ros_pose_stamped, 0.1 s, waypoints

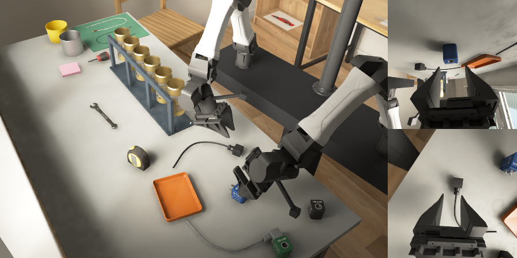R 350 -88 831, -12 41 -90, 93 36 5, 40. L 474 105 826, 12 -69 -71, 99 17 0, 58. Camera 1035 491 1696, -48 -53 -69, -75 66 1
right_pose: {position: {x: 0.3503, y: -0.0884, z: 0.8305}, orientation: {x: -0.548, y: -0.807, z: -0.142, w: 0.168}}
right_gripper: {position: 0.0400}
left_pose: {position: {x: 0.4742, y: 0.1050, z: 0.8264}, orientation: {x: 0.596, y: 0.708, z: -0.243, w: 0.291}}
left_gripper: {position: 0.0576}

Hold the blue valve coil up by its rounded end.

right_pose: {position: {x: 0.3528, y: -0.0862, z: 0.8289}, orientation: {x: -0.547, y: -0.808, z: -0.138, w: 0.170}}
right_gripper: {position: 0.0410}
left_pose: {position: {x: 0.4768, y: 0.1033, z: 0.8253}, orientation: {x: 0.596, y: 0.708, z: -0.243, w: 0.291}}
left_gripper: {position: 0.0571}
